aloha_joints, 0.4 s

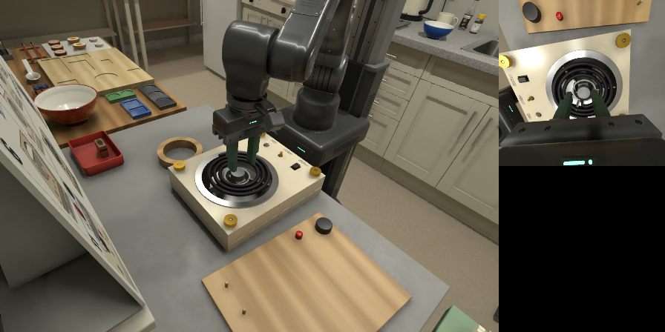R joints -27 32 82 0 65 -58, 532 166 965, 0 0 -100, 100 -9 0, 36. Torso joints 415. Base. Camera 841 507 1345, -53 -55 -65, -76 65 8
[-0.468, 0.566, 1.435, 0.003, 1.138, -1.014, 0.32, 0.415, 0.000, 0.000, 0.000]

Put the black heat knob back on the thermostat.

[-0.648, 0.561, 1.426, -0.003, 1.152, -0.110, 0.42, 0.415, 0.000, 0.000, 0.000]
